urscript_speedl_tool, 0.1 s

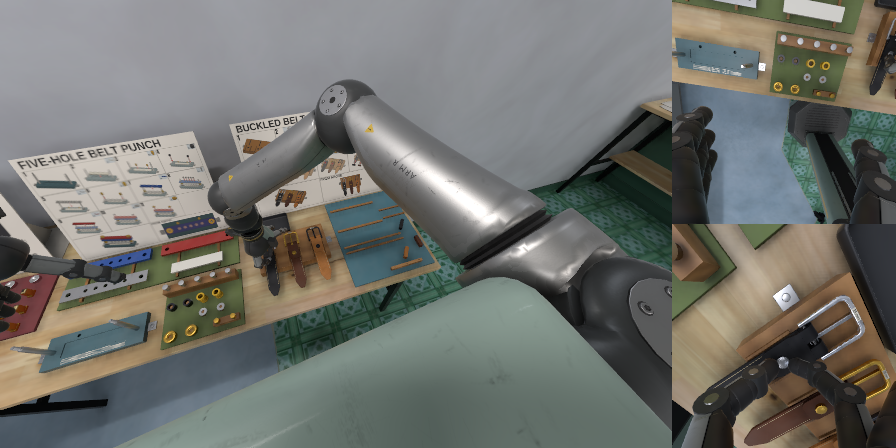R -216 645 336, 2 100 4, 21 -4 98, 8, tips 0 -14 145, 23 103 129, 0 12 147, -23 103 129. L -441 355 120, 0 100 0, 93 0 37, 126, tips 0 76 145, 23 -74 147, 0 -74 147, -23 -74 147. Base. Head -22 54. Camera 702, 0 81 59, 100 0 0

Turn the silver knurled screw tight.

speedl(in_tool([0.001, -0.001, 0.005, 0.00, -0.03, 0.49]), a=5) # right
rq_move(251) # right
set_thumb([0.000, -0.032, 0.019]) # right
set_index([0.000, 0.039, -0.029]) # right
set_middle([0.000, 0.058, 0.029]) # right
set_ring([0.000, 0.031, -0.020]) # right
speedl(in_tool([0.000, 0.000, 0.000, 0.00, 0.00, 0.00]), a=5) # left
rq_move(0) # left
set_thumb([0.000, 0.000, 0.000]) # left
set_index([0.000, 0.000, 0.000]) # left
set_middle([0.000, 0.000, 0.000]) # left
set_ring([0.000, 0.000, 0.000]) # left
set_base([0.000, 0.000, 0.00])
set_head([0.00, 0.00])
